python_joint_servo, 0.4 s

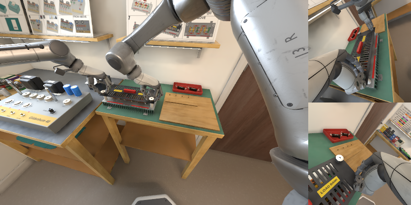R joints 133 22 -127 83 -52 89 -32, 549 -23 97, 0 0 -100, -3 -100 0, 21, tips 16 34 134, 26 69 136, 6 72 135, -11 46 60. L joints 94 76 -84 105 125 -53 -32, 634 238 96, 1 0 -100, -30 95 -1, 20, tips 16 -32 134, 26 -69 135, 7 -69 135, -11 -46 60. Torso joints 563. Base. Head -5 41. Camera 142 -5 420, 75 -6 -65, -8 -100 0
right.servo_j([2.317, 0.383, -2.216, 1.440, -0.900, 1.551, -0.553])
right.gripper.move(0.021)
right.move_thumb(0.016, 0.034, 0.134)
right.move_index(0.026, 0.069, 0.136)
right.move_middle(0.006, 0.072, 0.135)
right.move_ring(-0.011, 0.046, 0.060)
left.servo_j([1.644, 1.325, -1.458, 1.828, 2.176, -0.927, -0.560])
left.gripper.move(0.020)
left.move_thumb(0.016, -0.032, 0.134)
left.move_index(0.026, -0.069, 0.135)
left.move_middle(0.007, -0.069, 0.135)
left.move_ring(-0.011, -0.046, 0.060)
torso.move(0.563)
base.move(0.000, 0.000, 0.000)
head.move(-0.082, 0.708)

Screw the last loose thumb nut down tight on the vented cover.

right.servo_j([2.385, 0.543, -2.119, 1.760, -1.328, 1.206, -1.011])
right.gripper.move(0.027)
right.move_thumb(0.016, 0.030, 0.134)
right.move_index(0.025, 0.073, 0.135)
right.move_middle(0.006, 0.074, 0.135)
left.servo_j([1.817, 1.391, -1.752, 2.106, 1.512, -0.715, 0.561])
left.gripper.move(0.026)
left.move_thumb(0.016, -0.030, 0.134)
left.move_index(0.027, -0.072, 0.135)
left.move_middle(0.007, -0.073, 0.136)
